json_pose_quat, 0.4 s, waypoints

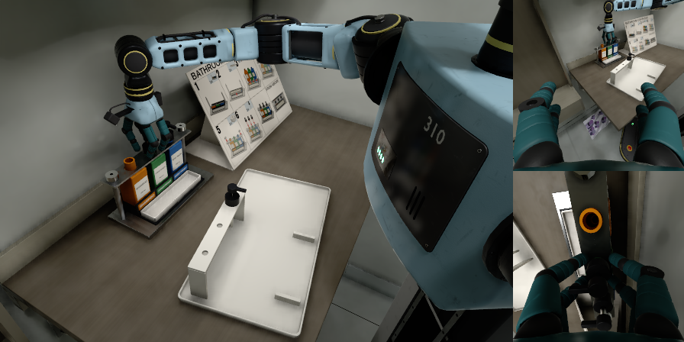R 520 -383 1014, 0 0 -100, 78 -62 0, 27, tips 19 -21 131, 19 22 131, -19 22 131, -19 -22 131. L 326 283 1178, 37 -85 -37, -93 -37 -8, 112, tips 19 66 131, 19 -66 131, -19 -66 131, -19 66 131. Base. Camera 337 321 1506, -9 -77 -63, -100 7 5
{"right": {"position": [0.520, -0.383, 1.014], "rotation": [0.001, -0.901, -0.435, 0.002], "gripper": 0.027, "thumb": [0.019, -0.021, 0.131], "index": [0.019, 0.022, 0.131], "middle": [-0.019, 0.022, 0.131], "ring": [-0.019, -0.022, 0.131]}, "left": {"position": [0.326, 0.283, 1.178], "rotation": [0.288, 0.672, -0.481, 0.484], "gripper": 0.112, "thumb": [0.019, 0.066, 0.131], "index": [0.019, -0.066, 0.131], "middle": [-0.019, -0.066, 0.131], "ring": [-0.019, 0.066, 0.131]}, "base": [0.000, 0.000, 0.000]}

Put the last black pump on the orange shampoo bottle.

{"right": {"position": [0.521, -0.383, 1.063], "rotation": [0.001, -0.885, -0.466, 0.002], "thumb": [0.019, -0.022, 0.131]}, "left": {"rotation": [0.289, 0.673, -0.480, 0.483]}}
